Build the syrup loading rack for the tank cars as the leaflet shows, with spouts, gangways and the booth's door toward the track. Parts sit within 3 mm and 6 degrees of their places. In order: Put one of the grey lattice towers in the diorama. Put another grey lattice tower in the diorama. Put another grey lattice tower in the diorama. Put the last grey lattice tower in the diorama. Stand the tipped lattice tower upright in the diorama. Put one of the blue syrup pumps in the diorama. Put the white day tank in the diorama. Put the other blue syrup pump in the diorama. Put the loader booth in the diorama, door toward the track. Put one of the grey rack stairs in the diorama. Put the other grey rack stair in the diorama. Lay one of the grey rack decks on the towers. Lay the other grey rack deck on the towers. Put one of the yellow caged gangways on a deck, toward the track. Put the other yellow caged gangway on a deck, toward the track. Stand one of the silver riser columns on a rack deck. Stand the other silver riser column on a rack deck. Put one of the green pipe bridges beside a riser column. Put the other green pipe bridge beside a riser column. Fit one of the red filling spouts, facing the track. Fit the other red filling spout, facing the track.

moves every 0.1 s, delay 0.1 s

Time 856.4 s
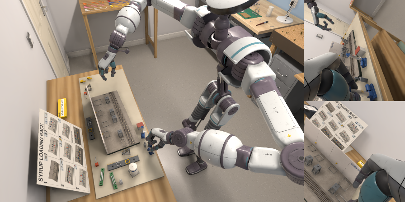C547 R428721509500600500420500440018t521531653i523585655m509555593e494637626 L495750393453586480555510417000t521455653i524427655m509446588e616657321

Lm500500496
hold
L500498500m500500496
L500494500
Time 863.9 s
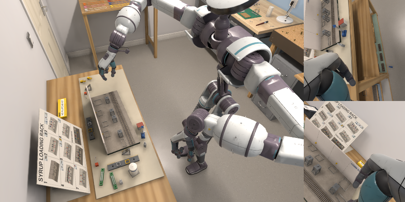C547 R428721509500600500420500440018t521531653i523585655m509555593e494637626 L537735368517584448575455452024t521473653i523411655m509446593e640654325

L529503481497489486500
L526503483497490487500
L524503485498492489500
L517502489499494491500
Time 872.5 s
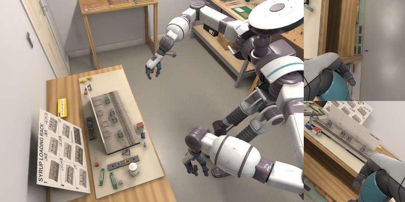C547 R502743532502600500410502457018t521531653i523585655m509555593e588673638 L557758358550571451567432469024t521473653i523411655m509446593e636678310

R500520500e499529502 L500520500e500525498
R500521500e499530502 L500521500500500500500e500526499
R500520500500500501500e500528502 L499520500e501525499
R500520500e499527501 L500520500e500524499
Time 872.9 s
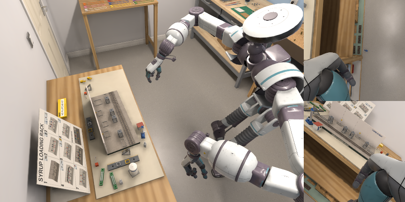C547 R502750532502600500410502457018t521531653i523585655m509555593e588684639 L557766358549572451567432469024t521473653i523411655m509446593e636688310

R500521500e499528501 L500521500e500525499
R500519500e499527501 L500520500e500524499
R500522500e500528501 L500523500e500525499
R500521500e499526501 L500521500e500524499
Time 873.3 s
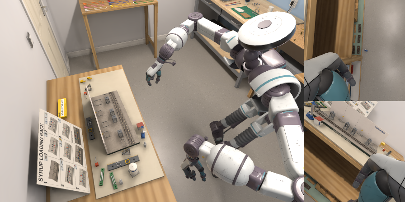C547 R502758532501600500410501457018t521531653i523585655m509555593e588695639 L557774358549572451567433469024t521473653i523411655m509446593e636698309

R500522500e499527501 L500522500e500524499
R500523500e500528501 L499522500e500525499
R500522500e500527501 L500521500e500524499
R499521500e499526501 L499522500e500523499
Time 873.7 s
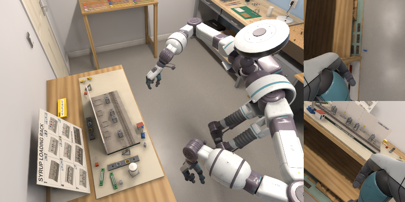C547 R502767532501600500410501457018t521531653i523585655m509555593e587706640 L557783358549572451567433469024t521473653i523411655m509446593e636708309

R500523500e499527501 L499524500500500501500e500524499
R500526500e500529501 L500526500e501526499
R500524500e499528501 L500523500e501525499
R499523500e499528500 L500523499e500525499
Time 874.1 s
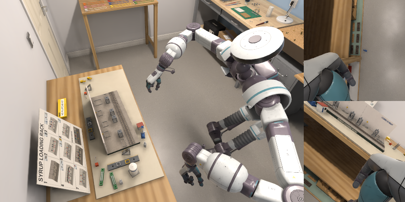C547 R502777532501600500410501457018t521531653i523585655m509555593e587717640 L557792358549572451568433469024t521473653i523411655m509446593e636718309

R500524500e499528500 L500524499e499525499
R500525500e499529500 L500526500e499525499
R500525500e499529501 L500525500e498525499
R500525500e499528501 L500524500e499525499
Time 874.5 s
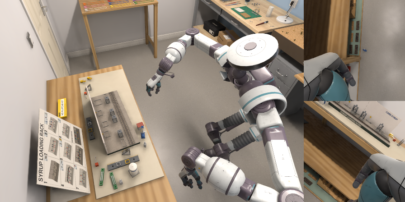C547 R502786532501600500410501457018t521531653i523585655m509555593e587728640 L556802357549572451568433469024t521473653i523411655m509446593e636728308

R499525500e499529501 L500525500e499526499
R500525500e499529501 L500525500e498526499
R500525500e499530501 L500525500e498526499
R500525500e499529501 L500524500e498526499
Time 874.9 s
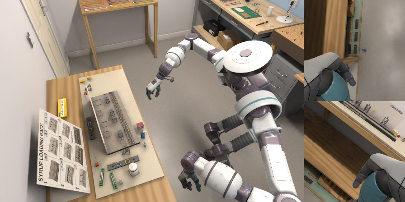C547 R502796532501600500410501457018t521531653i523585655m509555593e586740641 L556812357549572451568433469024t521473653i523411655m509446593e635738308

R499525500e499530501 L500525500e498526499
R500524500e499529501 L500524500e499525499
R500523500e499528501 L500522500e499523499
R500521500e499526501 L500521500e499522499
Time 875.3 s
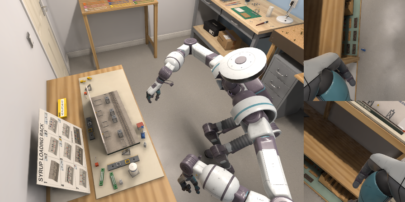C547 R501806532501600500410501457018t521531653i523585655m509555593e586752641 L556821357549572451568433469024t521473653i523411655m509446593e635748308

R500519500e499525501 L500520500e499520499
R500518500500500501500e499524501 L500519500e499520499
R500519500e498525501 L500518500e499520499
R500518500e498527501 L500517500e499521498
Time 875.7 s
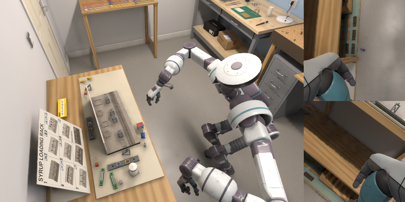C547 R502814532501600500410501457018t521531653i523585655m509555593e585762641 L556829357549572451568433469024t521473653i523411655m509446593e635756307

R500514500e497526501 L500515500e499520499
R500511500e498521500 L500511500e500515499
R500507500e499515500 L500507500e500510500
Re500510499 L500504500e500506500
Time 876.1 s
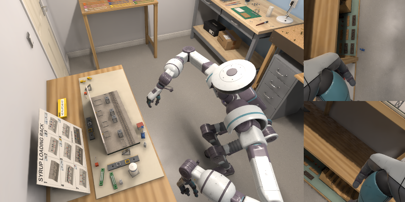C547 R501820532500600500410500457018t521531653i523585655m509555593e585772642 L556835358549572451568433469024t521473653i523411655m509446593e635764307

hold
hold
hold
hold
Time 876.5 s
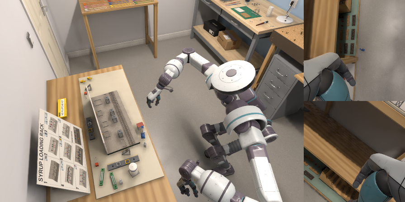C547 R501820532500600500410500457018t521531653i523585655m509555593e585774641 L556836358549572451568433469024t521473653i523411655m509446593e635765307

L500500500
L500502500500500501500t500499500i500502500
L498509502501502502500t500496500i500505500
L497518504502503503500i500505500
L496527506503505504500t500496500i500504500
L495534507504506505500t501500500i500501500
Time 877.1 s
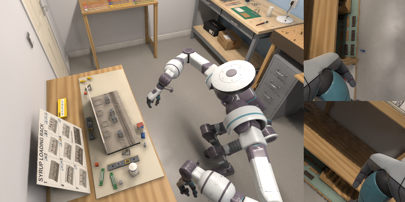C547 R501820532500600500410500457018t521531653i523585655m509555593e585774641 L556840358546574450568435467019t521470653i523415655m509446593e635766307

L494541509506508506500t501495499i501506499m500500498
L492546510506509508500t500500501i500501500m499500500
L491550511507509509500t499500500i500501500
L491552511507510509500t500495499i501505499m500500499
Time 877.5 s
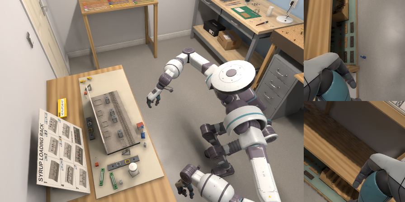C547 R501820532500600500410501457018t521531653i523585655m509555593e585774641 L552855362536580451569442456013t522466653i523420654m509446592e636769307

L490553511507510509500t500499500i500499500m501500500
L490554511507510509500
L489554510508510509500m500500501
L489553510508510509500
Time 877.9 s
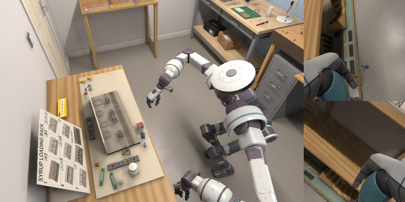C547 R501820532500600500410501457018t521531653i523585655m509555593e585774641 L548876366521587455568454443013t522466653i523419654m509446592e635776308

L489553510507510509500e497521504
L489553510507510510500
L488553510507511510500
L488554510507511509500
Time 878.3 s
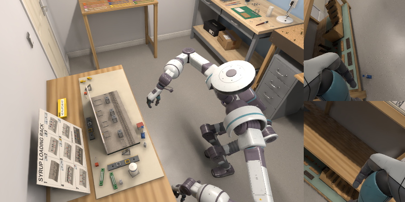C547 R501821532500600500410501457018t521531653i523585655m509555593e584775641 L543898370505593462564468430014t522467653i523418655m509446593e634785310

L487554509507510509500
L487554508507510509500
L486553508507510509500
L486552508507509509500e481526512
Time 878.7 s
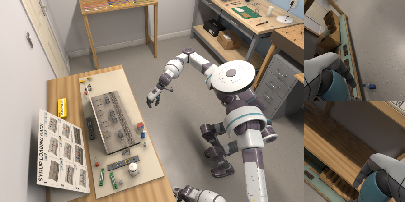C547 R501820532500600500410501457018t521531653i523585655m509555593e584775641 L537919375490595472556482419014t522467653i523418655m509446593e631798314

L488544507506508507500e478519510
L490535505505507506500e477512508
L491529505504506505500e474507507
L492525503503504505500e477506507
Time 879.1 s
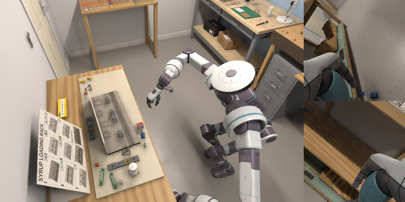C547 R501821532500600500410501457018t521531653i523585655m509555593e584775641 L532937378478596482547494412014t522467653i523418655m509446593e623807319

L493520503502503504500e487510508
L495518502502503503500e502519510
L495516503502503502500e511526512
L496519502503504502500e516531515
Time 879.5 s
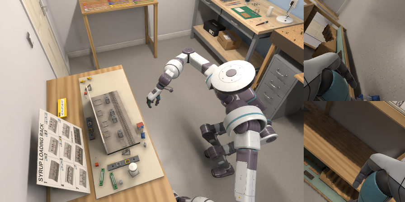C547 R501821532500600500410501457018t521531653i523585655m509555593e585774641 L528946380472595487543500410014t522467653i523418655m509446593e618811322

L493522504503505504500e519538522
L491527504503505505500e521545529
L492526504503504505500
L494522502502503504500
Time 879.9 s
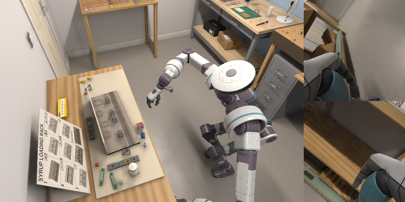C547 R501820532500600500410500457018t521531653i523585655m509555593e585774641 L526955381468594493537505407014t522467653i523418655m509446593e625826331

L497512501
hold
hold
L500499500500500500500
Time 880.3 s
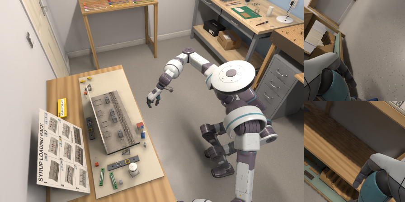C547 R501820532500600500410501457018t521531653i523585655m509555593e584775641 L524961382465593495534508406014t522467653i523418655m509446593e628834337

hold
L500500500
L499505501
L497512501
L494518502500501500500
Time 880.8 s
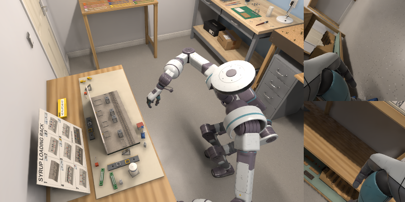C547 R501821532500600500410501457018t521531653i523585655m509555593e584775641 L524962382465593496534508406014t522467653i523418655m509446593e628835337

L491520500
L488519500500501500500
L486516499
L485513499e482509513
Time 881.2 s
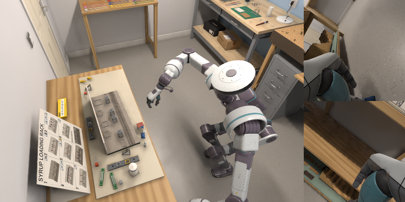C547 R501821532500600500410501457018t521531653i523585655m509555593e584775641 L520969382464593497533509406014t522467653i523418655m509446593e625842345

L485510498e482506511
L486507497499501500500e485505509
L489504498
L493502499
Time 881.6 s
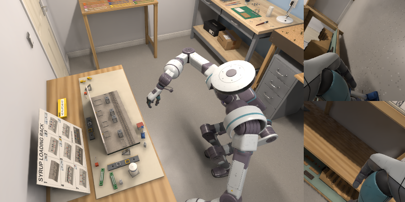C547 R501821532500600500410501457018t521531653i523585655m509555593e584774641 L514973381464593496532509406014t522467653i523418655m509446593e619845350

hold
hold
hold
L502499499t500498500
L504498499501501499500t500495500i500503500
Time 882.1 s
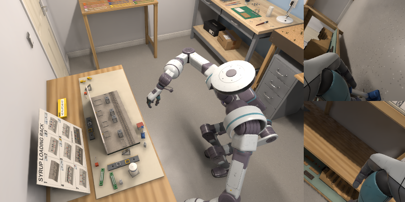C547 R501821532500600500410501457018t521531653i523585655m509555593e584775641 L513973381464593496532508406014t522467653i523418655m509446593e617846351

L503498499t500494500i500504500
Lt500495500i500504500
Lt500495500i501504500
Lt500495500i501504500
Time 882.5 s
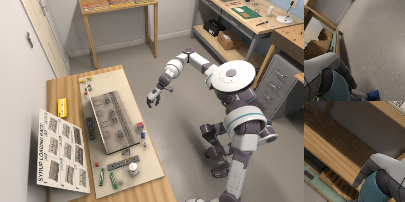C547 R501821532500600500410501457018t521531653i523585655m509555593e584775641 L514973381465594497531509405007t522461653i523421655m509446593e617845350

Lt499495500i500504500
Lt500495500i500504500
Lt500495500i500504500
Lt500498499i500501499
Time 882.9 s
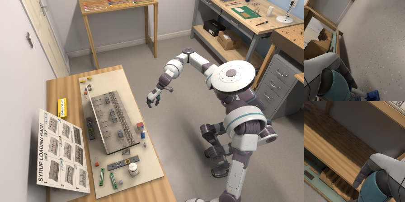C547 R501821532500600500410501457018t521531653i523585655m509555593e584775641 L514973381465594497531509405000t521456654i524426655m509446593e617845350

Lt501495498i501505498m500500498
Lt501493498i501507498m500501496
Lt501494498
Lt500494498m500500496
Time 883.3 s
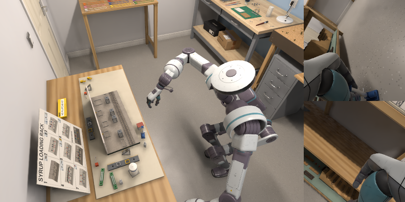C547 R501821532500600500410501457018t521531653i523585655m509555593e584775641 L514973381465594497531509405000t522454653i524427654m509446591e617845350

Lt500493498m500500496
L500498500m500500496
L500495500t501493498m500500496
L500491500
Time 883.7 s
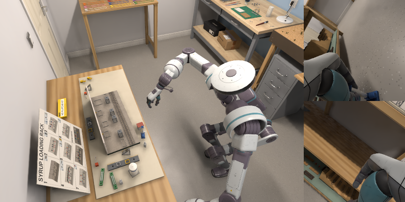C547 R501821532500600500410501457018t521531653i523585655m509555593e584775641 L514973381465594497531509405000t521454653i524427655m509446586e617845350

L500488500m500500496
L500489500
Lm500499497
hold
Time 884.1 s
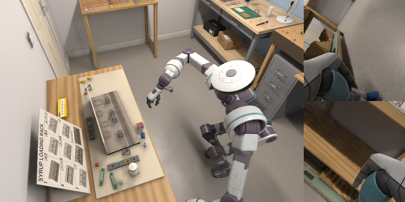C547 R501821532500600500410501457018t521531653i523585655m509555593e584775641 L514969381465594497531509405000t521454653i524427655m509446581e619842347

hold
Lm500499498
L501498500
L505491502500501500500
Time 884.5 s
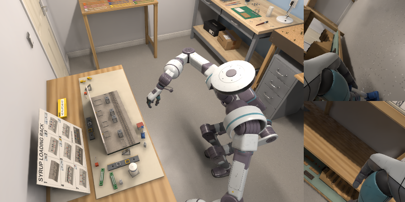C547 R501821532500600500410501457018t521531653i523585655m509555593e584775641 L514968381465594497531509405000t521454653i524427655m509444579e619842347

L510481503500502501500
L515472505500503501500e513476474
L519466505500503500500e513470470
L521459506500504500500e514465468
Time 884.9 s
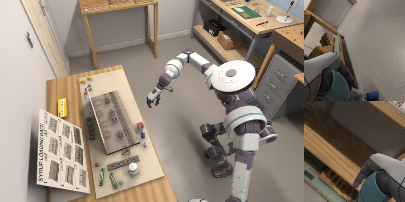C547 R501821532500600500410501457018t521531653i523585655m509555593e584775641 L519960383464593498528509405000t521454653i524427655m509444578e622837341

L523454507500505500500e516462468
L523450508501506500500e514459468
L523448507501506499500
L522447507501506499500
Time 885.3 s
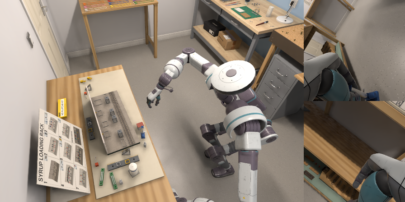C547 R501821532501600500410501457018t521531653i523585655m509555593e585775641 L528941385464593500522508403000t521454653i524427655m509444578e628822327

L521446507501506500500
L519445506501506500500e511456478
L518445505501506500500e509455480
L516445505501506499500
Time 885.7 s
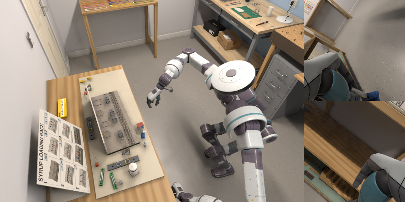C547 R501821532500600500410501457018t521531653i523585655m509555593e584775641 L536919388464593502515508401000t521454653i524427655m509444578e632804317

L515444505501506499500
L513443504501506499500
L512443504500506500500
L510444503500506500500
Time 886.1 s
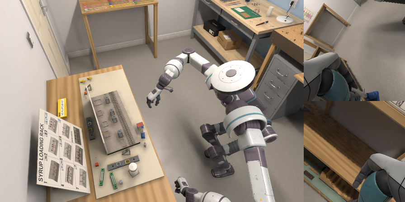C547 R501821532500600500410501457018t521531653i523585655m509555593e584775641 L543897390465594505507508401000t521454653i524427655m509444578e636786310

L508443502501506500500
L506442502501506499500
L504441502501506499500
L503442501500506500500
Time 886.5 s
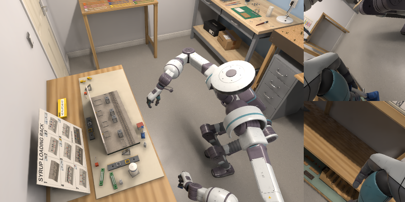C547 R501821532501600500410501457018t521531653i523585655m509555593e584775641 L546874391465594508499508400000t521454653i524427655m509444578e641770307

L502442500500506500500
L500442499501506500500
L498442499501506499500
L496444498501506500500
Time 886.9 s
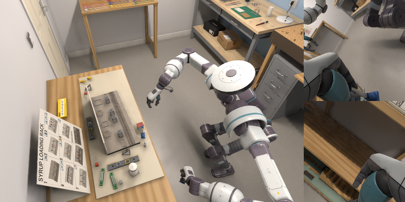C547 R501821532500600500410501457018t521531653i523585655m509555593e584775641 L547851391466593511491508401000t521454653i524427655m509444578e645755306

L494446498500506500500e508488501
L493451497500505500500e506493501
L492454497501505500500
L493459497501504500500
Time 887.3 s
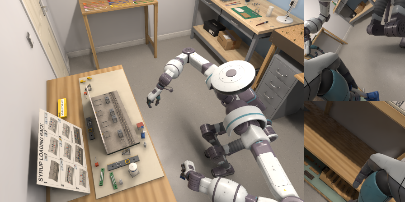C547 R501821532500600500410501457018t521531653i523585655m509555593e584775641 L546830391467594513484508402000t521454653i524427655m509444578e648748307

L493466498500504500500
L495479498t502494498
hold
hold
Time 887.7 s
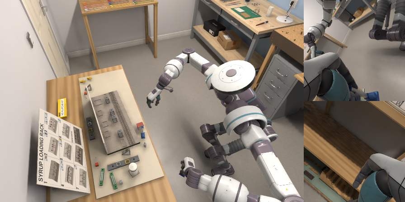C547 R501821532500600500410501457018t521531653i523585655m509555593e585775641 L544818390468594514480508402000t521454653i524427655m509444578e649747307

L500500500
hold
R500499500 L500499500t501496500i501504499m500500501
R500496500 L500496500t500498500i500502499m500501503
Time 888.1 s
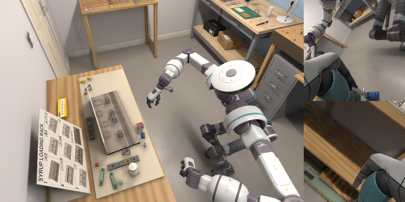C547 R501821532500600500410501457018t521531653i523585655m509555593e584775641 L544818390468593515480508402000t522454653i524427655m509444578e649747307

R500492500e502498499 L500493500m500501505e500494500
R501488500e503496498 L500489500e500490500
R501485500500500501500e504492498 L500485500m500500503e500488500
R500484500e503489498 L500483500e500487500
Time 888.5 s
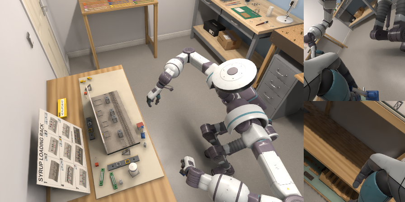C547 R502817532500600500410500456018t521531653i523585655m509555593e585774641 L544815390467593515479508402000t522454653i524427655m509445583e649745307

R499479500e503486498 L500479500e501484500
R500475500e503483497 L500476500e502482500
R501473500e503481497 L500473500e502482500
R500471500e503480497 L500470500e502481500
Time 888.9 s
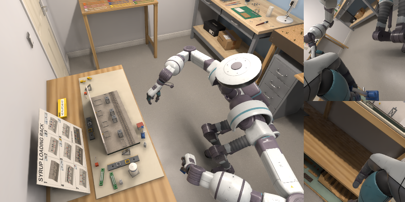C547 R502808532500600500410500456018t521531653i523585655m509555593e586768640 L544806390467593515480508402000t522454653i524427655m509445584e649739307

R499470500e502480497 L500470500e502481500
R500472500e502481497 L500473500e502481500
R500476500e503481498 L500476500e501483500
R500477500e503481498 L500476500e501483500
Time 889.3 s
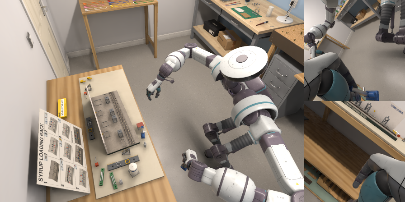C547 R502796532500600500410500456018t521531653i523585655m509555593e587760639 L544794390467593515479508402000t522454653i524427655m509445584e650731307

R499475500e503480498 L499475500e501483501
R500476500e503480498 L500477500e501483501
R500476500e502480498 L500477500e501483501
R500476500e502480498 L500476500e501483501
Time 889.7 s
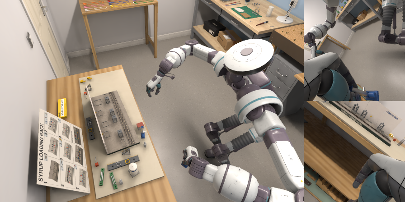C547 R502786532500600500410500456018t521531653i523585655m509555593e588752638 L544784390468593515480508402000t522454653i524427655m509445584e650724307

R500476500e502480498 L500476500e501483501
R500476500e502480498 L499475500e501483501
R500475500e501480498 L500475500e501482501
R500476500e502481498 L500476500e501482501
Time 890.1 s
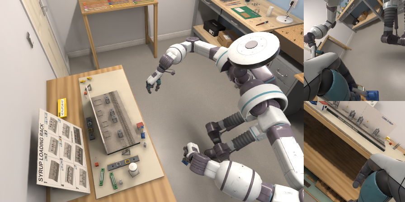C547 R501777532500600500410500456018t521531653i523585655m509555593e588744637 L544775390468593515480508402000t522454653i524427655m509445584e651717307

R500476500e501481498 L500476500e501482501
R499475500e501480498 L499475500e501483501
R499474500e501479499 L499474500e501482501
R500476500e502479499 L500477500e501482501
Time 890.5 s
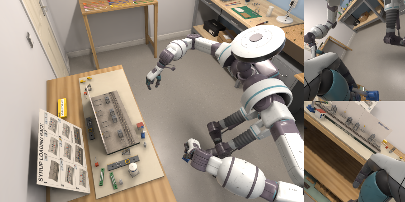C547 R501767532500600500410500456018t521531653i523585655m509555593e589736636 L544764390467593515480508402000t522454653i524427655m509445584e651710308

R500476500e502479499 L500476500e501482501
R500475500e501479499 L500475500e501482501
R500474500e501479498 L500474500e501482501
R500475500e501479498 L500475500500500501500e501482501
